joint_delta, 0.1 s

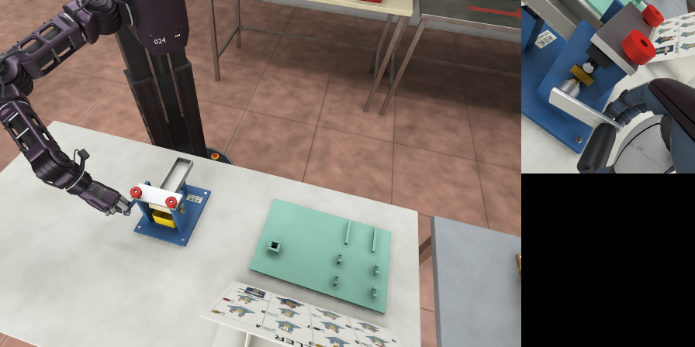R joints 66 72 -87 80 115 -41 -47, 490 -371 104, -3 1 -100, 78 62 -2, 45, tips 13 12 105, 20 69 105, 5 69 105, -8 36 47, -18 35 43. Torso joints 757. Base. Camera 1070 -299 860, -49 36 -80, 56 83 3

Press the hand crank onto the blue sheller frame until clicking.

R484483511460539482464485t503528493i499485498m499484496r500500500l500499501 B500500500
